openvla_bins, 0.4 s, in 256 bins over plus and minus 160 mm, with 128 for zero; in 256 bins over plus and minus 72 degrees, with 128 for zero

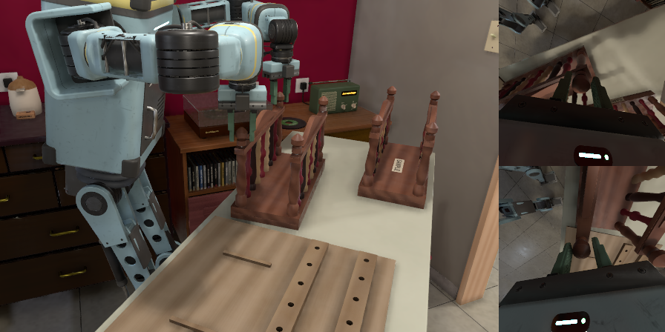R -18 -74 1013, -2 91 42, 100 0 3, 37. L 97 -213 1322, -1 91 42, 82 -23 52, 37. Base. Camera 585, 2 -91 -42

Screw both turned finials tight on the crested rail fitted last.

128 128 127 129 51 92 86 128 128 128 129 52 93 86 128 128 128
